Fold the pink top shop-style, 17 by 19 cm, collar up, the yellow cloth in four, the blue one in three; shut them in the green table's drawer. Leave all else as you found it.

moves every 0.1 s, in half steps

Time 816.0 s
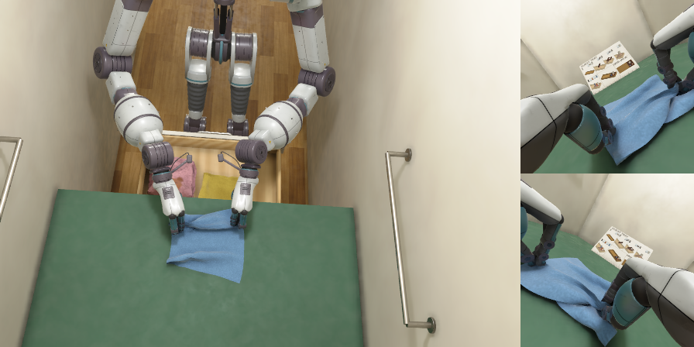C562 R473890399514591462521459411000t518540652i526560654m506562654e404861543 L521890405495591459502541591000t520456652i531447652m506443652e592864544

hold
R500500500
hold
Rt506523493 Lt504480493i497508496m501504498
Rt505514496i503494497m500502499 Lt503489496i498500499m500495500
R500500498t504497500i503515502m500512500 L500500498t502506501i500481504m500480503
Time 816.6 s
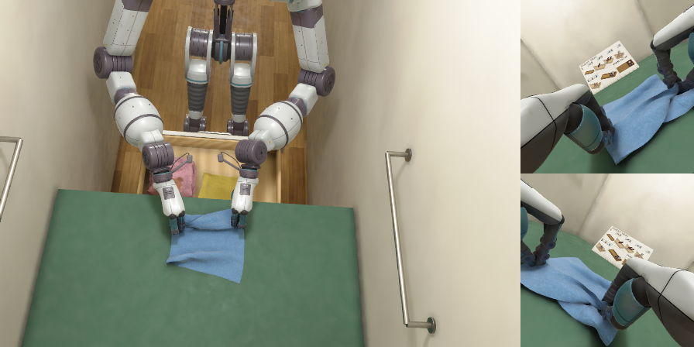C562 R473890399514591462521459411000t518541652i527560654m506563654e404861543 L521890405495591459502541591000t520456652i529444652m506443652e592864544

R500498496502500500500t503485501i503530501m500528502 L500498498502500500500t501520502i501471502m499465504
Rt502481502i501529501m500523501 L500498498t502521502i501469502m500473502
R498498498502500500500t500486501 L500498498i500479500m500484499
Rm500506499 L502502498502500500500t500510500i500490500
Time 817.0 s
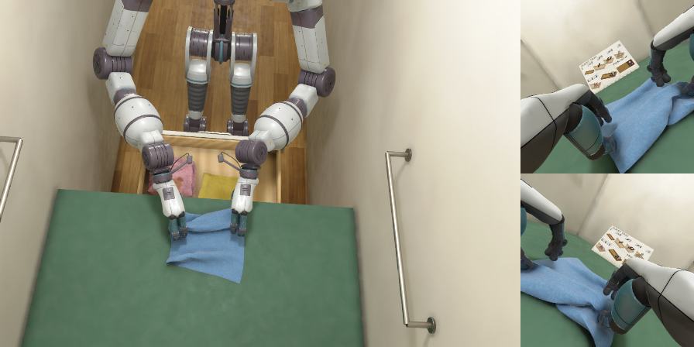C562 R473889399514592463521460411039t522529653i530589655m506588655e404861542 L521889404494592460501540592039t521471653i530412655m506410655e592863542

R500502498502500500500t500494501 Lt500509500
Rt499493501 L500502498502500500500t500509500
R500500498502500500500
R498502498t499493501 L500502500502500500500t500508501
